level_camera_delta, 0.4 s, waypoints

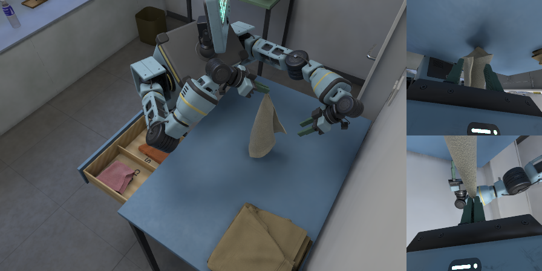R 203 786 854, 83 54 14, -17 0 99, 3. L 374 982 830, -61 77 18, -35 -5 -94, 45. Base. Camera 1962, -2 77 63, 100 3 0

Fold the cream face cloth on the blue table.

R500499501500500500499 L469519502497517494500 B500500500
